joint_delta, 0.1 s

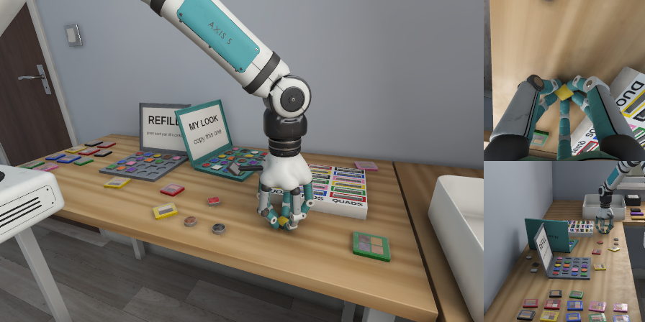R joints 62 38 95 0 47 -27, 327 -504 15, 0 0 -100, 82 -58 0, 28, tips 0 -22 147, 20 -6 147, 13 18 147, -12 18 147, -20 -6 147. Torso joints 531. Base. Camera -115 -586 333, 86 33 -38, 34 -94 -4

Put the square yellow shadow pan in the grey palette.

R499497501500504501485t500505498i494501498m496493497r503493497l508502497 B500500500
